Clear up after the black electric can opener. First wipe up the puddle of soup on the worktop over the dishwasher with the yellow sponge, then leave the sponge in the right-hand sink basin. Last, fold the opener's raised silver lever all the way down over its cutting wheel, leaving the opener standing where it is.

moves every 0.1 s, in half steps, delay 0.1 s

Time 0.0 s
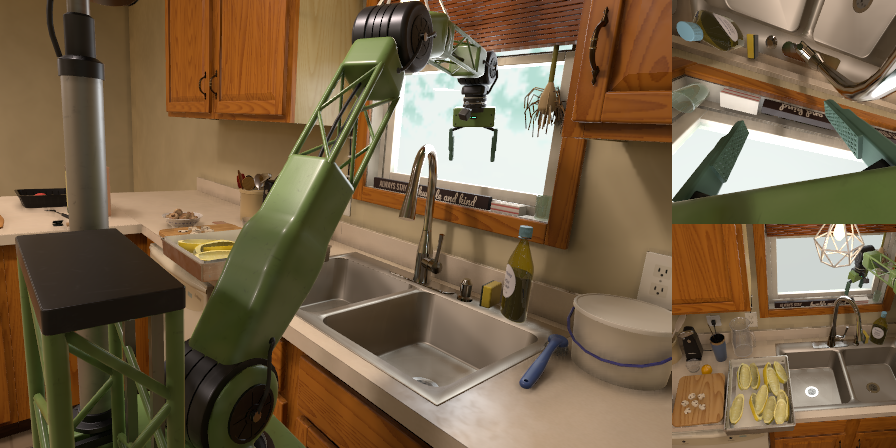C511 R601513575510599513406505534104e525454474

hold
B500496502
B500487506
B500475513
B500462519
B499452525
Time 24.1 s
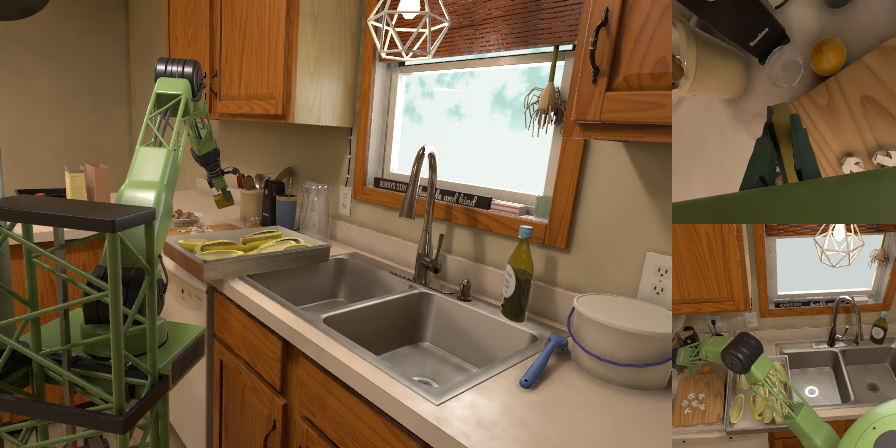C511 R392581721530584546543531415017e381469595

R578482396482464466500
R577484395479464466500
R577486395478466468500
R577490395478466468500
R575492394479464471500
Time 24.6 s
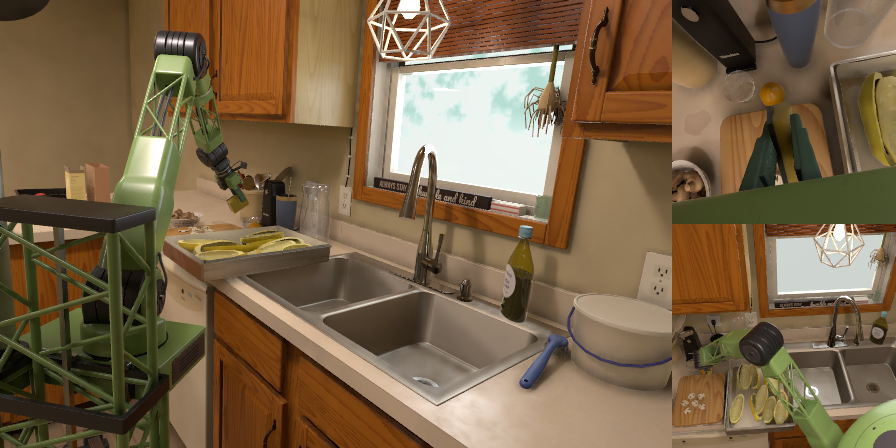C511 R413576693540580544574500433017e389454578

R574494396478464473500
R575494394476466471500
R574496393475468473500
R572498394476468474500
R572500392475468476500
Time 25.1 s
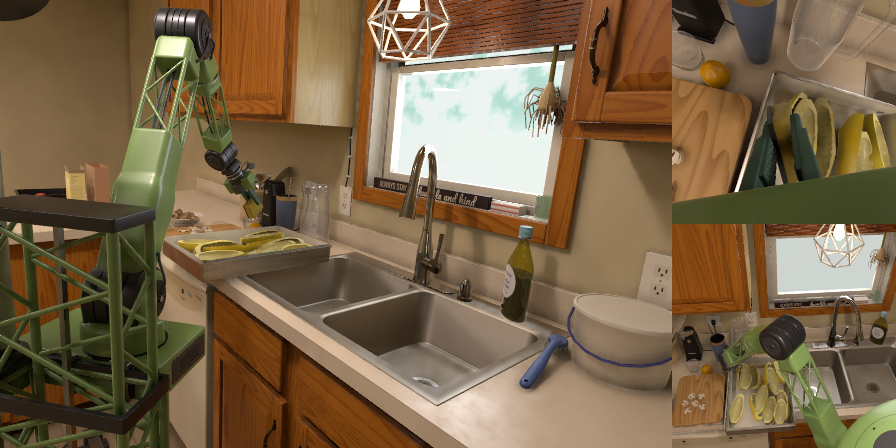C511 R432575665546578542587468463017e397443560

R570502391474468477500
R569502392476468479500
R566504393476468479500
R562504395475470480500
R557504403477474484500
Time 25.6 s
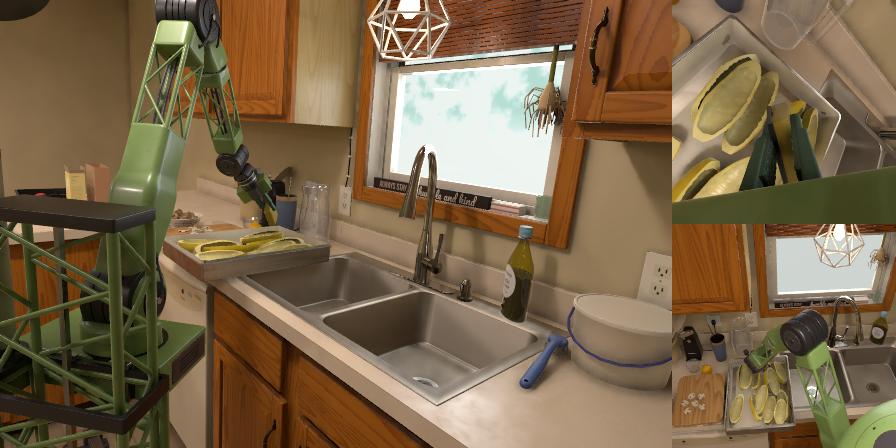C511 R451575636550577540584446499017e405435544

R546506422482480488500
R531504444487486491500
R515502471492494494500
hold
R500502500
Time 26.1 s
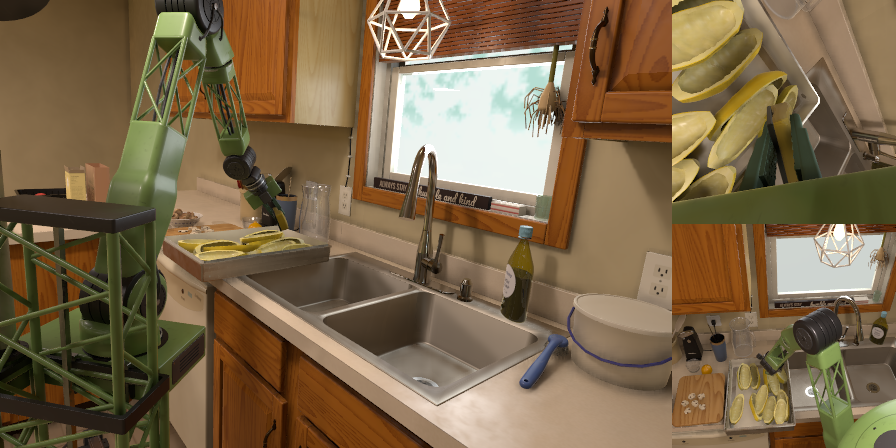C511 R460576621551577537578440518017e409432535

hold
hold
hold
B500500495
B501502486
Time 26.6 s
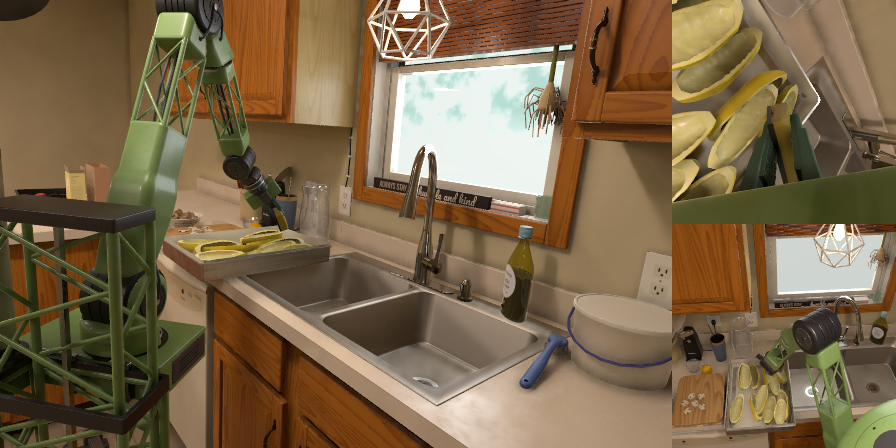C511 R460576621551577537578440518017e409432535

B503503475
B505505466
B505507456
B506508448
B507509440
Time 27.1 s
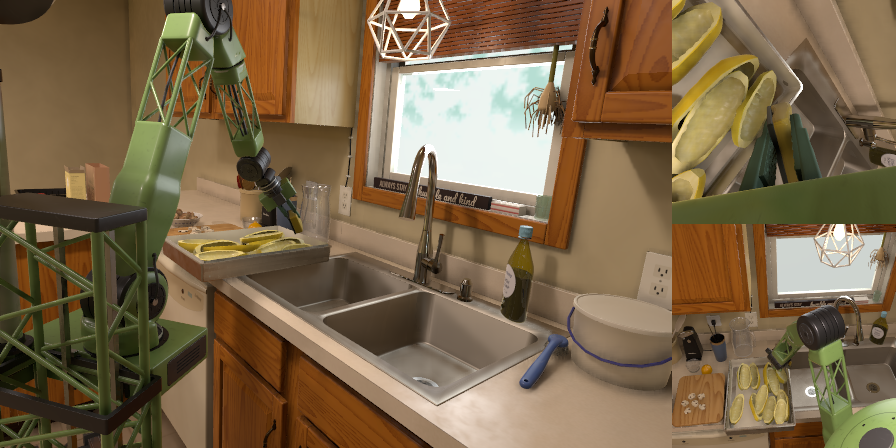C511 R476576614555577531579440508017e415432535

B507510433
B507512428
B506513424
B506514420
B506515418
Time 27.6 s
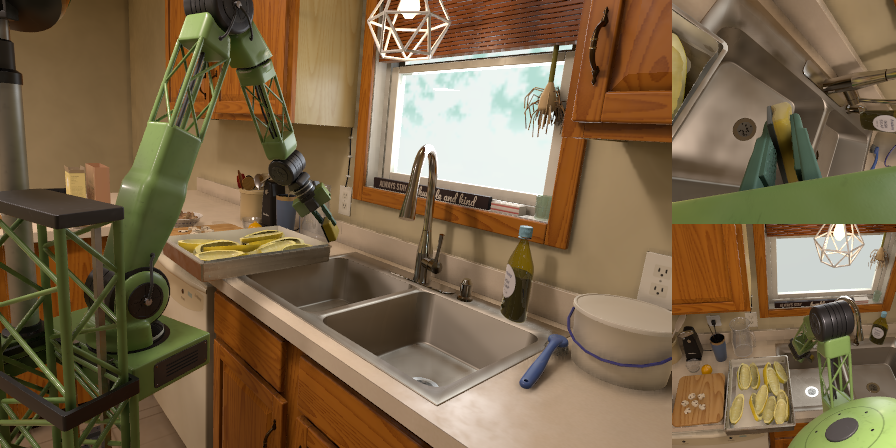C511 R507576592561577516579440487017e427432531

B505516417
B504516419
B503516421
B502515424
B501514428
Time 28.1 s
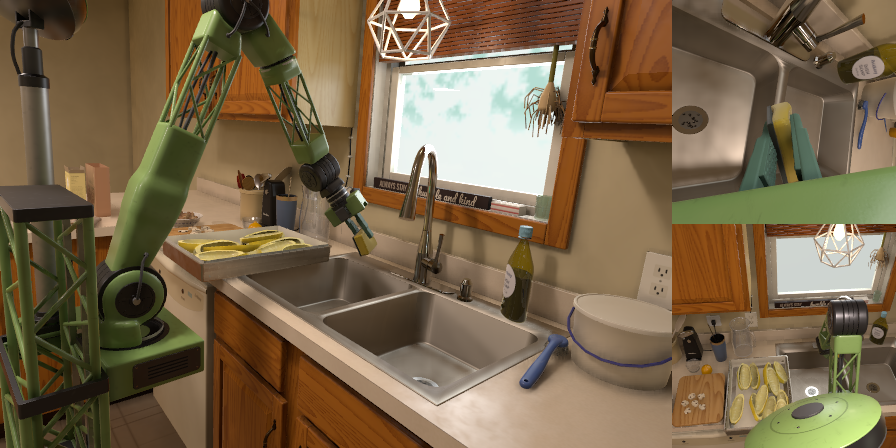C511 R533576556563578497572440465017e439432522

B500512434
B499511441
B499509450
B499508458
B499506467
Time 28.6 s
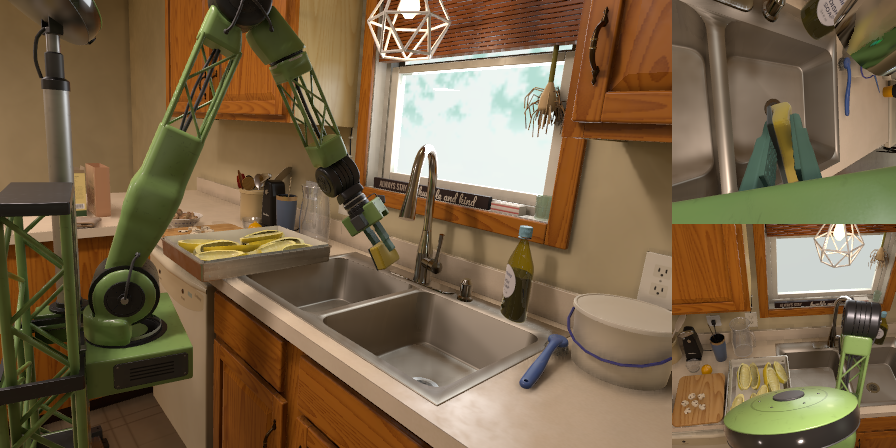C511 R543576525561577483562440450017e444432512

B500504477
B500502487
hold
hold
R502500501
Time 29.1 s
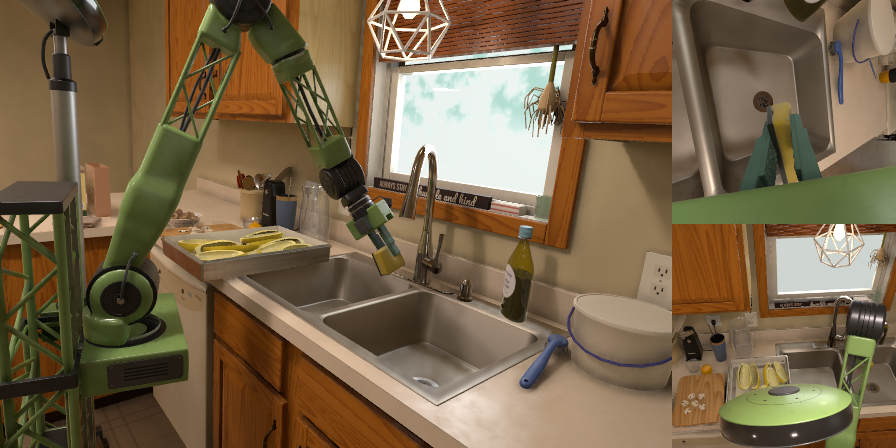C511 R544576515560577479559440446017e445432508

hold
hold
hold
R514514473495502507500
R530530445493504514500
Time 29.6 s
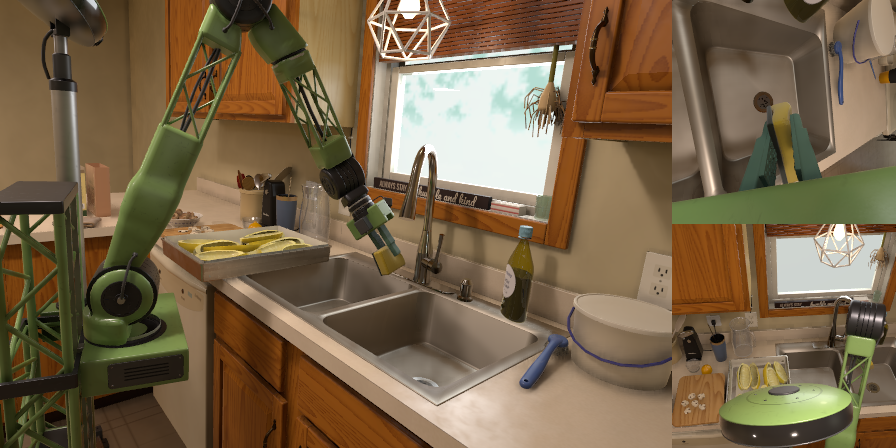C511 R544576515559578479559440446017e445432508

R548548426493506522500
R557558420493504524500
R569572428495502525500
R575582440497498525500
R579586459500492524500
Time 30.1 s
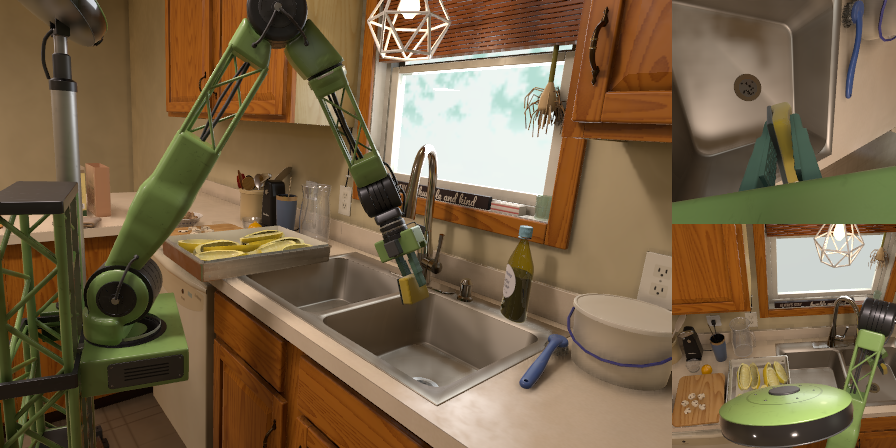C511 R559592497542587472569450447017e465440503

R581590478504488522500
R582594501506484519500
R578596517508480517500
R574598534509476516500
R570598546510474514500
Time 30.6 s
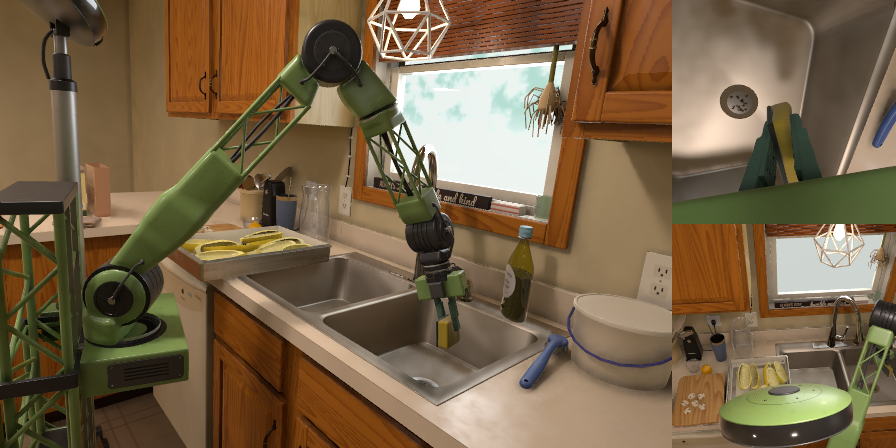C511 R580617495527594481584467456017e495459500

R561594549512474511500
R549590548512476508500
R530578535508482506500
R512568521505488503500
R503556507
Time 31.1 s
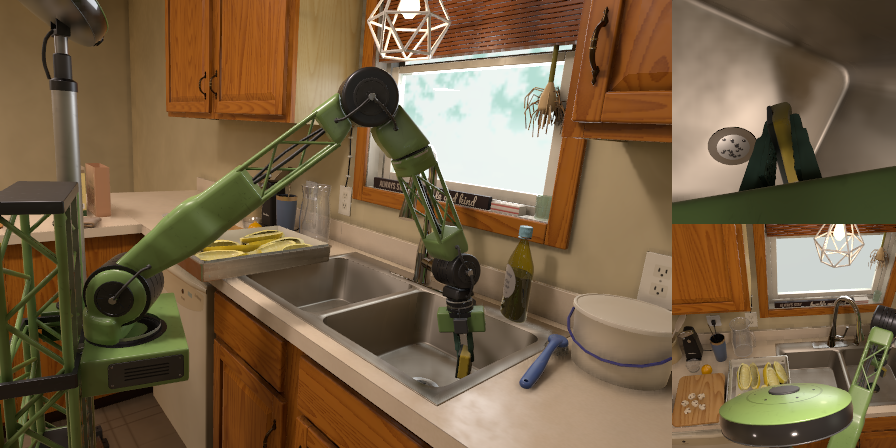C511 R593640506521598494593478471017e516480503

R501550503500498500540
R499528502500500500540
R499508502500500500540
R500498500501500498540
R500500500500500500535
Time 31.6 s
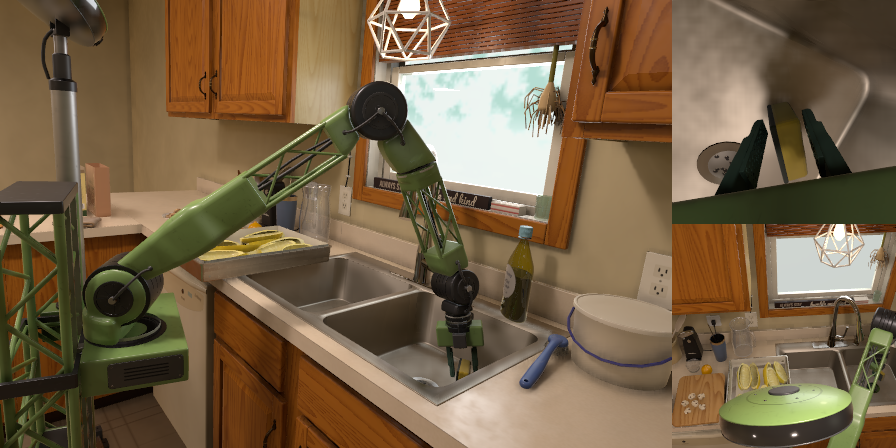C511 R593648507521598495594479473053e522487503

R498500499500500500500
R500500500
hold
hold
hold
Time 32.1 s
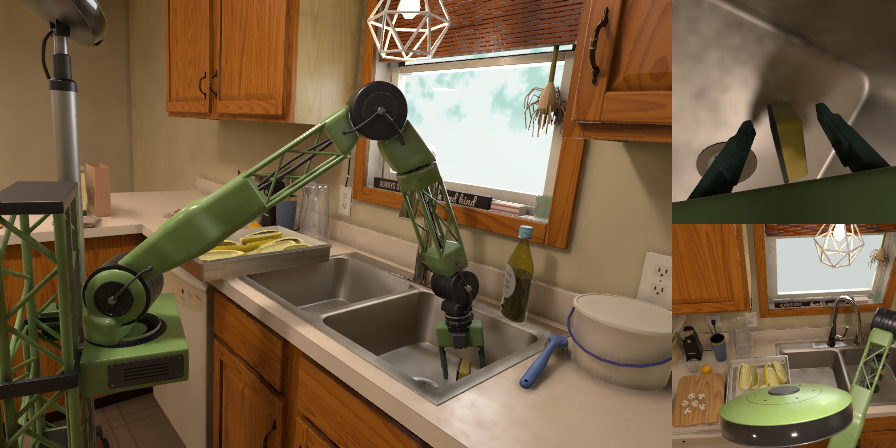C511 R593648506521598495594479473081e522487503

R494474501
R489448502
R486430500497494498500
R487430494492488497500
R483418476485478497500
